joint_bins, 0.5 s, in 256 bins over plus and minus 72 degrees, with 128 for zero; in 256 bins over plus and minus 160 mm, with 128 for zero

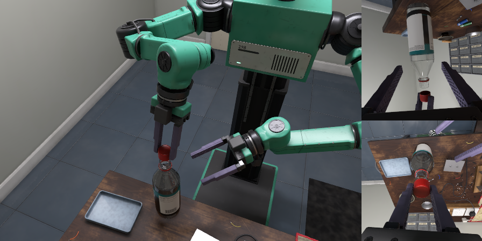R joints 76 49 -66 116 72 -101 71, 502 -167 1030, 26 -4 -97, 16 99 0, 33. L joints 45 42 -92 111 -32 -23 85, 445 -92 928, 58 -74 -34, 79 61 -1, 80. Torso joints 774. Camera 878 26 1540, -67 -27 -70, -37 93 0

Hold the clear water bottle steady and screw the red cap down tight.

128 128 128 128 128 128 128 75 129 107 130 105 131 131 126 255 128
